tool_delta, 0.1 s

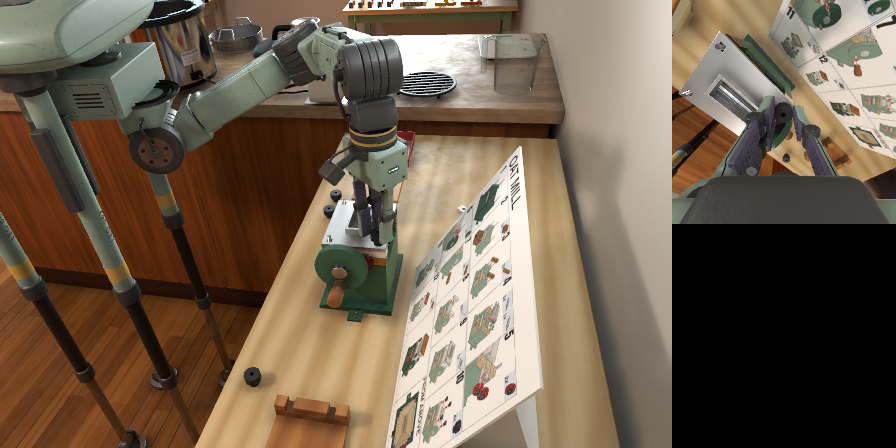R 23 474 619, 1 100 0, 54 0 -84, 23. Base. Camera 645, -5 60 80, 100 9 0

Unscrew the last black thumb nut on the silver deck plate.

R498499500500499442491 B500500500
